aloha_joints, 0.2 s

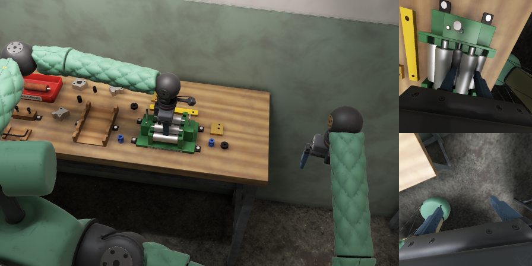R joints -59 85 86 108 96 -116 14, 510 -714 235, 0 0 -100, 0 -100 0, 110. L joints 98 13 -93 101 97 -87 6, 662 -179 74, 0 0 -100, -99 -13 0, 40. Torso joints 547. Base. Camera -305 -482 1228, 64 12 -76, 25 -97 6
[1.711, 0.220, -1.628, 1.765, 1.697, -1.516, 0.097, 0.36, -1.025, 1.477, 1.494, 1.893, 1.671, -2.024, 0.253, 1.00, 0.547, 0.000, 0.000, 0.000]

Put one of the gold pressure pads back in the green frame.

[1.725, 0.218, -1.612, 1.760, 1.713, -1.533, 0.095, 0.36, -1.025, 1.477, 1.494, 1.893, 1.671, -2.024, 0.252, 1.00, 0.547, 0.000, 0.000, 0.000]
